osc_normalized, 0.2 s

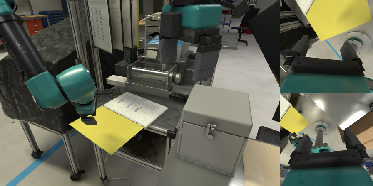R 631 -387 405, 0 0 -100, -14 -99 0, 94. L 526 -66 162, 27 47 -84, -44 -71 -54, 94. Camera 384 -603 517, 48 73 -48, 83 -56 -2

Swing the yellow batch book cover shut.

[0.000, 0.000, 0.000, 0.000, 0.000, 0.000, -1.00, 0.028, -0.187, -0.204, 0.137, -0.056, -0.131, -1.00]
